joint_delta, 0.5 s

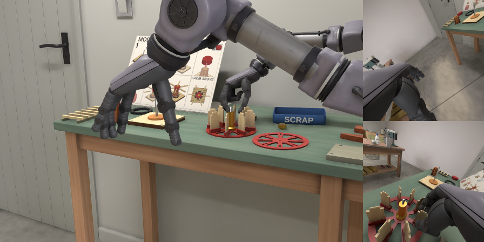R joints 7 32 79 63 -54 -19, 506 -410 874, 0 34 -94, 99 14 5, 22, tips 15 28 124, 22 65 126, 5 65 125, -11 40 65, -27 38 59. L joints 0 2 120 7 -83 -6, 456 264 989, 0 0 -100, -99 15 0, 96, tips 15 12 123, 26 -106 124, 5 -106 125, -16 -106 122, -40 -102 103. Torso joints 741. Base. Camera 121 875 1190, 39 -89 -25, -92 -39 -3

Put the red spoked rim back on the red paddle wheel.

R481528567496482559500t500500500i500500500m500500500r500500499l500500500 Lt500500500i500500500 B500500500
